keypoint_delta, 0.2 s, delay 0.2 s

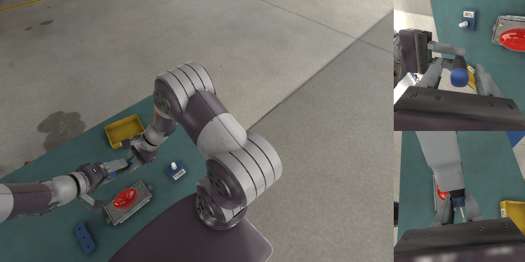R -244 640 300, -64 71 -28, -63 -28 72, 26. L -268 602 265, 40 68 61, -66 68 -32, 65. Base. Camera 864, 0 82 58, 100 0 0

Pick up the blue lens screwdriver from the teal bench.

R500500500494497507506502493 L509514512499500501499500501 B500500500
